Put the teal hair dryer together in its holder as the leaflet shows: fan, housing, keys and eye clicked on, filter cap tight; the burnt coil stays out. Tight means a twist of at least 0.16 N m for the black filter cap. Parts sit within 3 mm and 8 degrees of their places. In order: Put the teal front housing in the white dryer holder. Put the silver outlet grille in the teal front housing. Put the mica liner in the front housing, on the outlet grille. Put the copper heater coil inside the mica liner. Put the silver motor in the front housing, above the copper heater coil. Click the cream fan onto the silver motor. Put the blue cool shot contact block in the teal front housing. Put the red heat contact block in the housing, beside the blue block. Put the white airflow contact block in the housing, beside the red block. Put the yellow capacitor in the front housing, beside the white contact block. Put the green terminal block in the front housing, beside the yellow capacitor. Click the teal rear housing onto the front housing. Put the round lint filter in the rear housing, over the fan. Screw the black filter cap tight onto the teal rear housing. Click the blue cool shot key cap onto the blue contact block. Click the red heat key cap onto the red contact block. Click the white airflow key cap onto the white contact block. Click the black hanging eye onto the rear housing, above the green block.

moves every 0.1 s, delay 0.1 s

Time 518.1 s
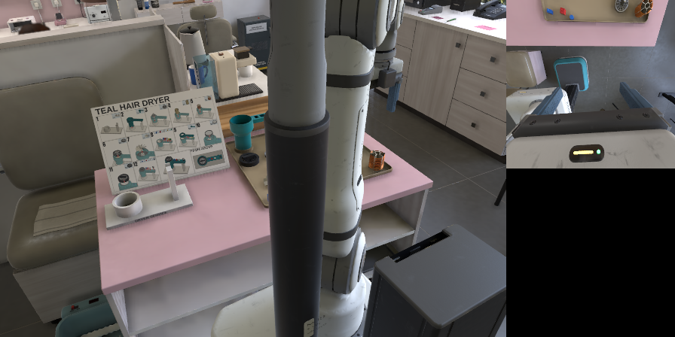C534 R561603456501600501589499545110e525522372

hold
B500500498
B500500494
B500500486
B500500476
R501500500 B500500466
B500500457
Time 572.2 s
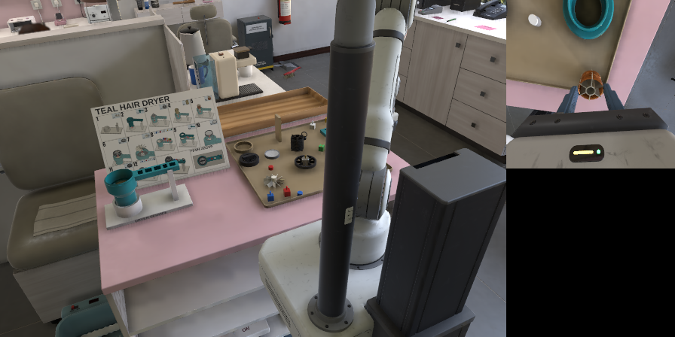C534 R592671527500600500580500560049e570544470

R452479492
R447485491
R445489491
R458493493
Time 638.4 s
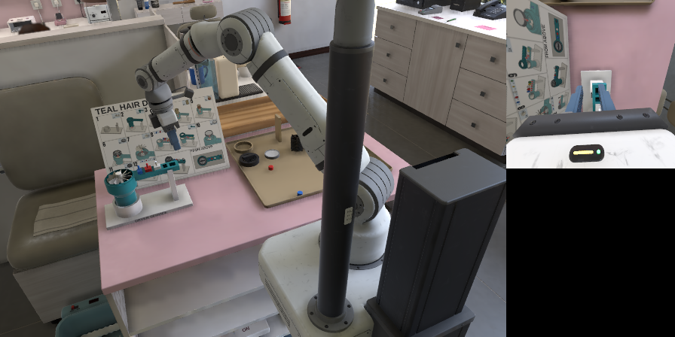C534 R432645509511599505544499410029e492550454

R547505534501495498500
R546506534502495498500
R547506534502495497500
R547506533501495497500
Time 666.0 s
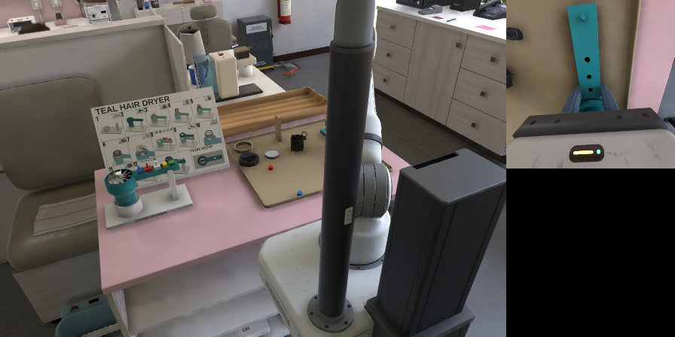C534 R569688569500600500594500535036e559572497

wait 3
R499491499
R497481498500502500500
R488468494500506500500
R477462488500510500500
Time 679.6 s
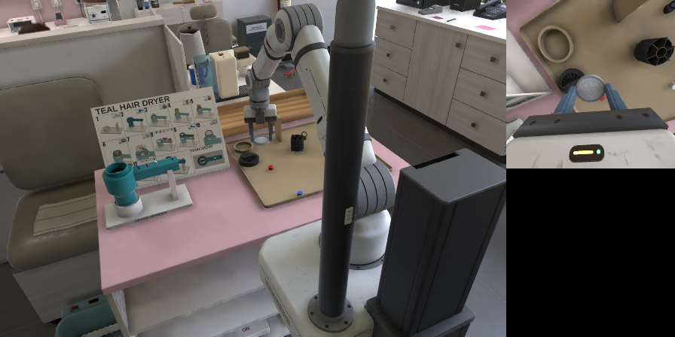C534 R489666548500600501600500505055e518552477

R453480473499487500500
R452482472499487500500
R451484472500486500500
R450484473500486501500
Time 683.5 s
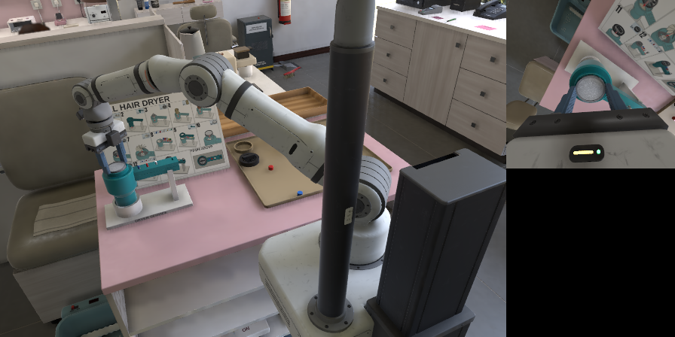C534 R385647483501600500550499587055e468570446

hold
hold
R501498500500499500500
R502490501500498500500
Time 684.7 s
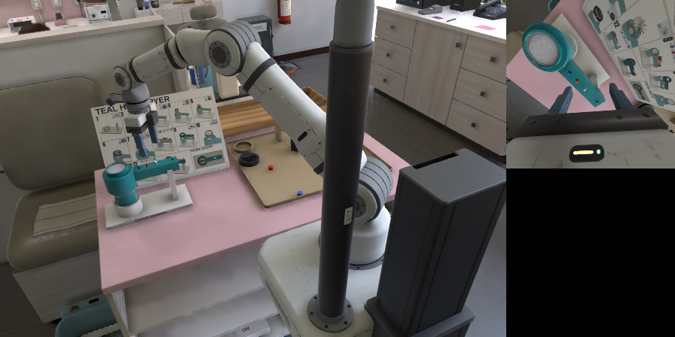C534 R411642501501600500518500598075e483556451

R550507530500483500500
R550507530500483500500
R550508531500482500500
R550508531500482500500
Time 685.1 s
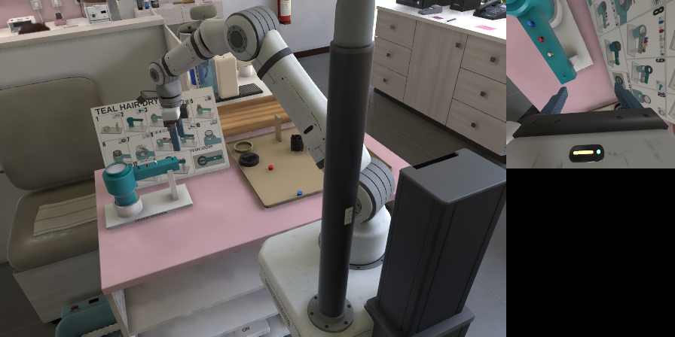C534 R431645514500600500493500600090e494551457

R550508530500483500500
R550508530500483500500
R550510530500483500500
R549514530500483500500
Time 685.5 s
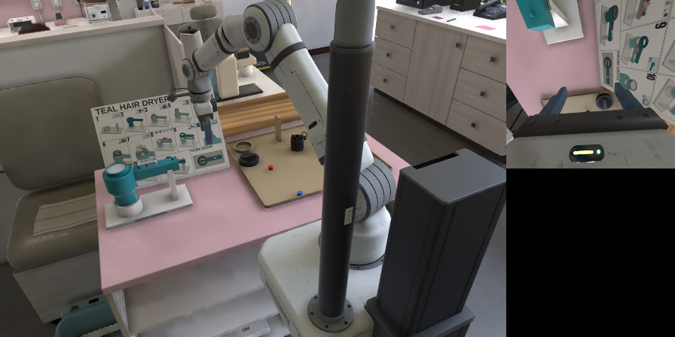C534 R454649529500600500465500594090e505548464

R548518529500482500500
R546523528500482500500
R543527526500483500500
R537534523501483500500
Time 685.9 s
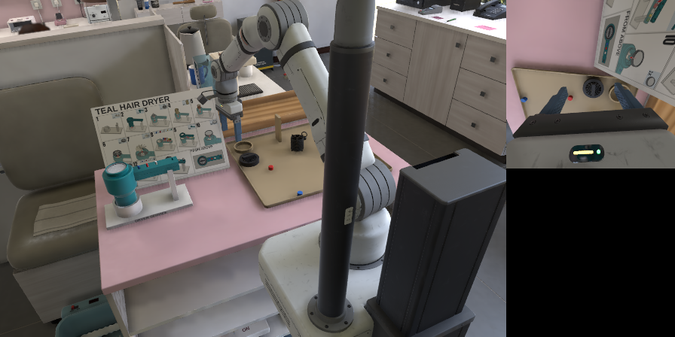C534 R470657540500600499446500584090e510550471

R530539518501484500500
R519536511500488500500
R510529505500493500500
R503519502
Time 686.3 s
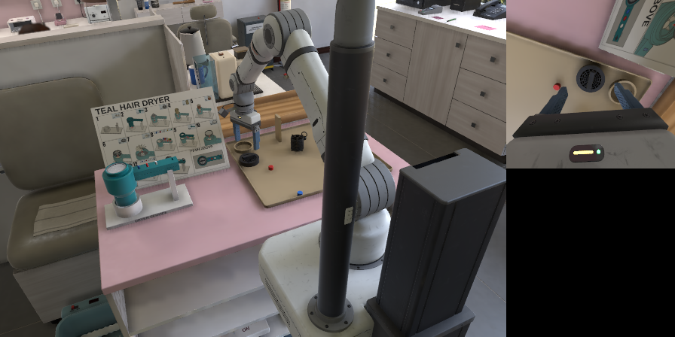C534 R481673548499600499430500571090e513559481

R501511500
R500504500
hold
hold
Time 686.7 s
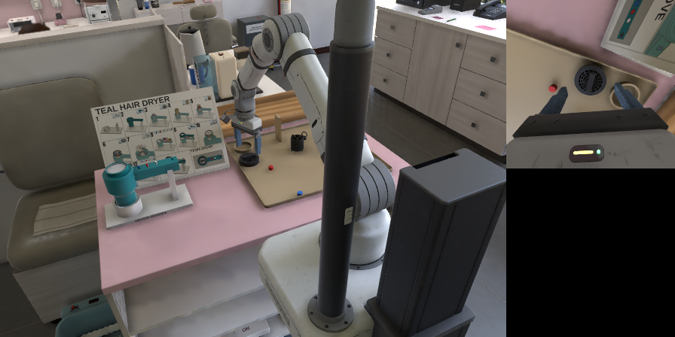C534 R481676548500600500429500571090e513560482

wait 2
R500508500
R500516499
R500524499
R499525500
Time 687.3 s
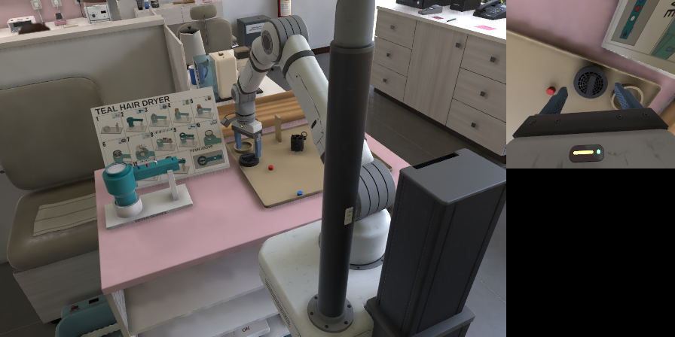C534 R481680548500600500429500571090e512562483

R500520500
R500511500
R500504499
R500501499
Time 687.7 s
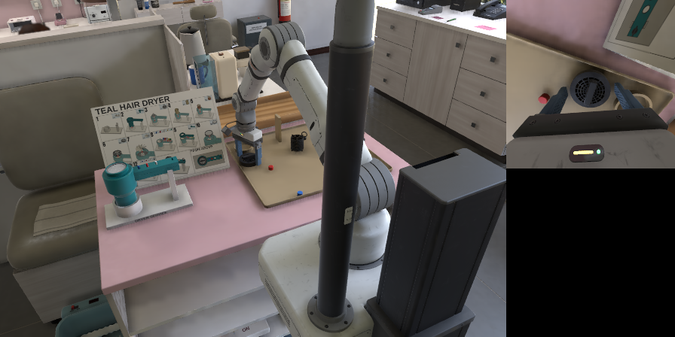C534 R481688547500600500429500571090e511566486

R500500500
R500500500500500500474
hold
hold
hold
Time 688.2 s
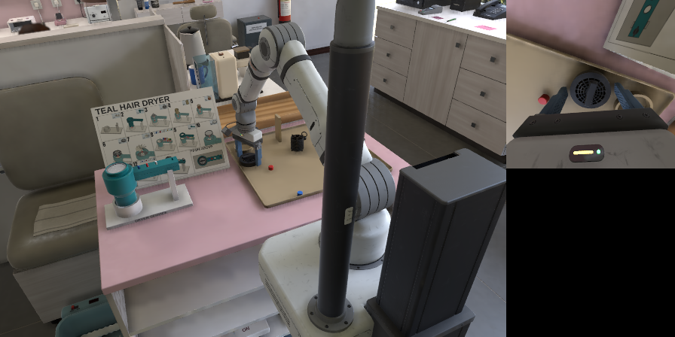C534 R481688547500600500429500571087e511566486

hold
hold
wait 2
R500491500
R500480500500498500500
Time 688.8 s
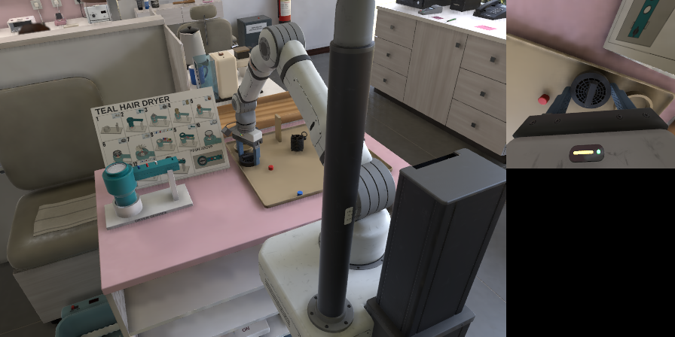C534 R481688547500600500429500571074e511566486

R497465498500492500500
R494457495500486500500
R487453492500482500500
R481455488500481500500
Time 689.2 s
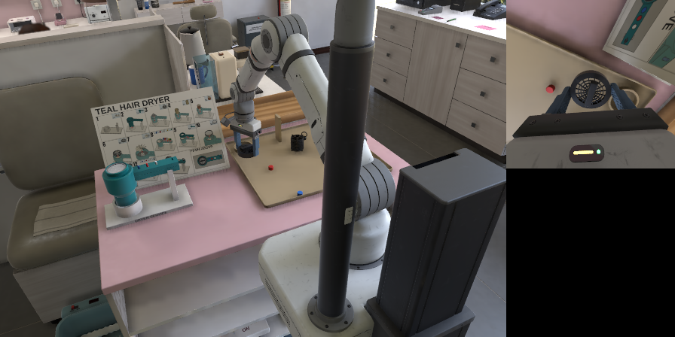C534 R480675547500600500422500563075e512559481

R474460485500481500500
R469465481500481500500
R465471479499480500500
R463475477499480500500
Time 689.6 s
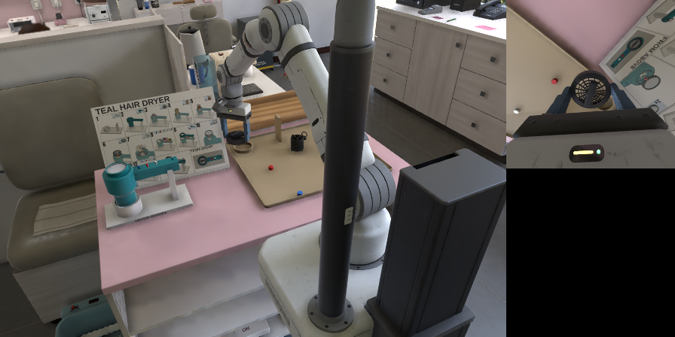C534 R470659540500600501408500540074e510551472

R461479476500481500500
R459482475500481500500
R458485474500481500500
R458488474499481501500
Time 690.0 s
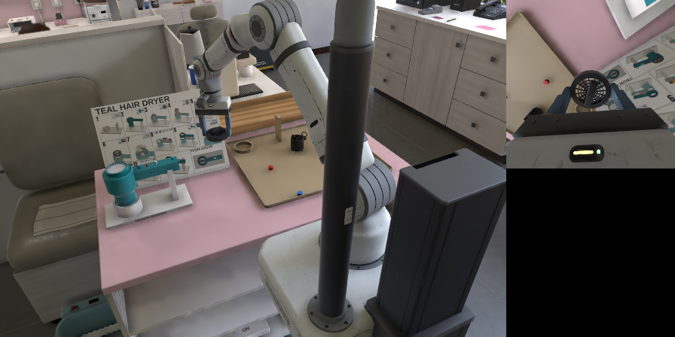C534 R452649528501600500400501509074e503548463

R458490474499481501500
R458492474500481500500
R457494474500481500500
R457495473500481500500
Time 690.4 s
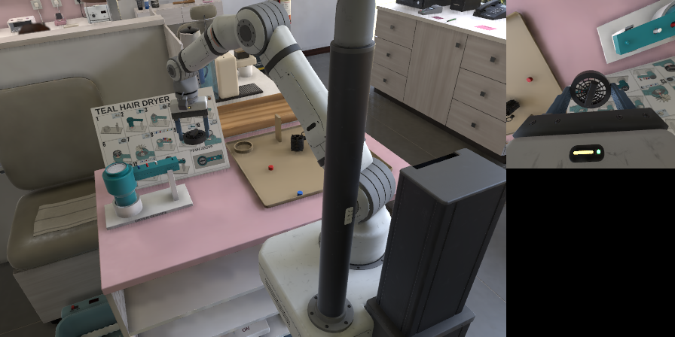C534 R435645517501600500402501482074e496550458

R457495474500481501500
R457494474500481501500
R457495473499481501500
R457495473499481500500
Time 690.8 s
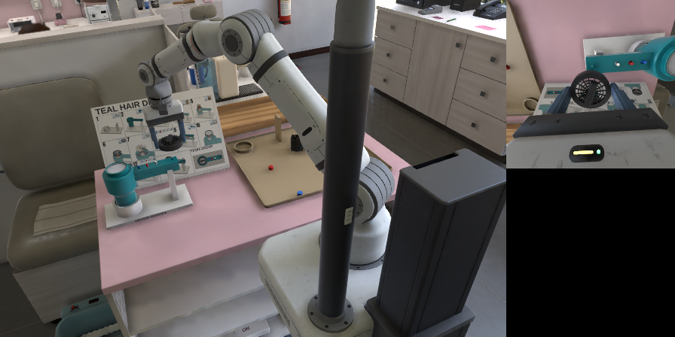C534 R420643507500600500409500459074e489552454

R457495474500481500500
R457494474500481500500
R458495473500481501500
R458496474500482501500
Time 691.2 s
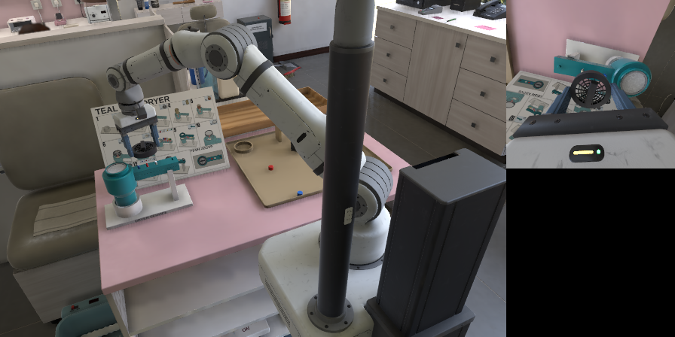C534 R401641493501600500426501433074e478560449

R462498477500485501500
R469502481499489500500
R481505488499494500500
R492507495
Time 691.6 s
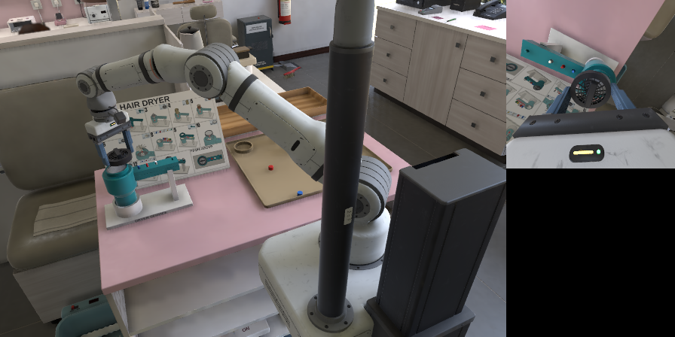C534 R387640484501600500441500420074e470568446

R498508499
R500508499
hold
R500501500
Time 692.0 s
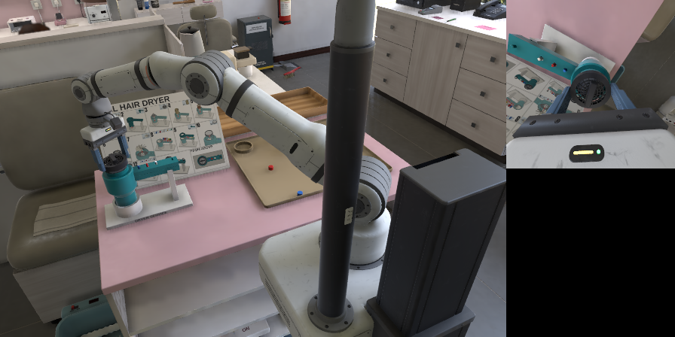C534 R386643483500600500441500419074e469569446

hold
hold
hold
R501503500
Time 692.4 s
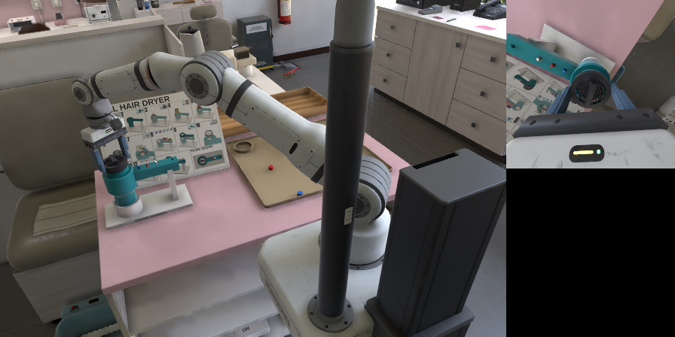C534 R385644483500600500441500419074e469569446

R501507500501500499500
R501509500
R500508499
hold
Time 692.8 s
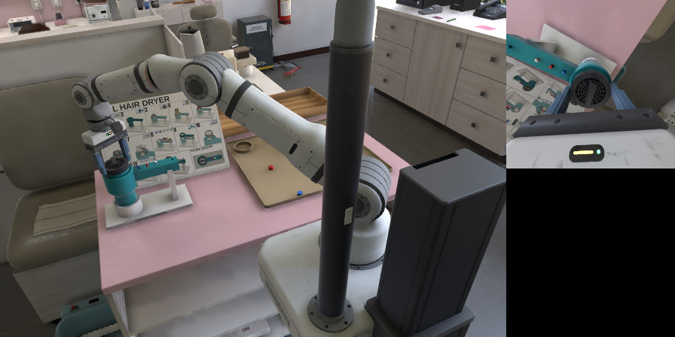C534 R386646483501600500441501419074e468570446

hold
hold
R500502500500522500500
R500502500500544500500
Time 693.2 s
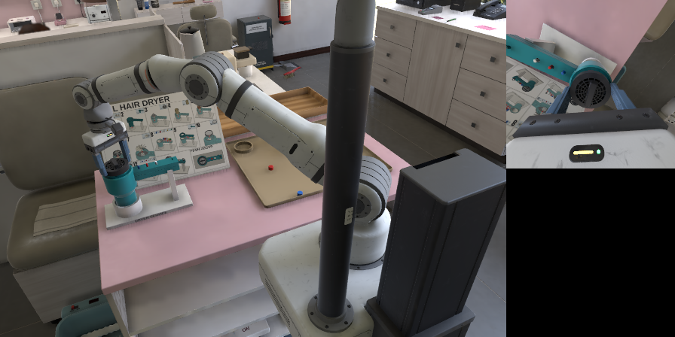C534 R386647483501600500439501421074e468570446

R500502500500554499500
R500502500500555499500
R500502500500556499500
R500502500500556499500
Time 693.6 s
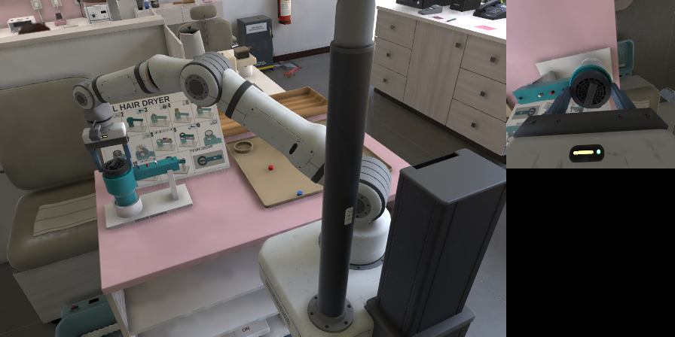C534 R386647483500600499400500494074e468570446

R500502500500556499500
R501502500500556499500
R501502500500556499500
R501502500500555499500
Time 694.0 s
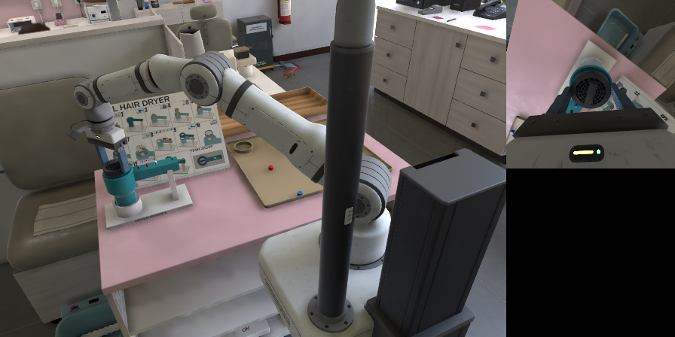C534 R385647483499600499419500559074e469570446

R501502500500555499500
R501502500500556499500
R501502500500556499500
R501502500500556498500
